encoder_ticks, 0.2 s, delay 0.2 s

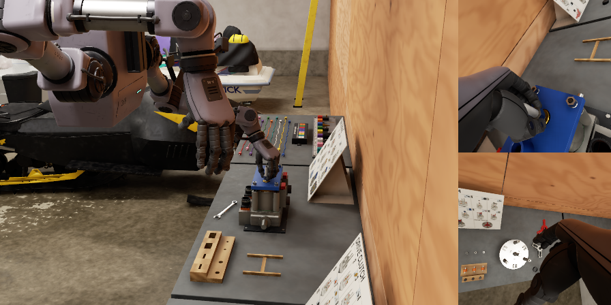R joints 1 118 97 -71 82 -137, 376 -456 1452, -40 23 -89, 71 -54 -46, 96, tips 15 -12 123, 26 105 124, 5 106 125, -16 106 122, -40 102 103. L joints -8 52 84 82 -53 -54, 400 525 997, 0 1 -100, -81 59 1, 15, tips 16 -33 124, 22 -63 125, 5 -62 125, -11 -40 62, -27 -38 56. Torso joints 698. Base. Camera 574 -1330 1753, -16 93 -33, 99 16 -2
2056,3394,3154,1245,2981,485,96,15,-12,123,26,105,124,5,106,125,-16,106,122,-40,102,103,1959,2635,3000,2977,1446,1435,15,16,-33,124,22,-63,125,5,-62,125,-11,-40,62,-27,-38,56,698,0,0,2048

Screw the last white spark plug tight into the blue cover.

2055,3394,3154,1246,2980,485,96,15,-12,123,26,105,124,5,106,125,-16,106,122,-40,102,103,2278,2520,2677,2886,968,813,0,15,-34,124,22,-62,125,5,-61,125,-11,-40,61,-27,-38,56,698,0,0,2048
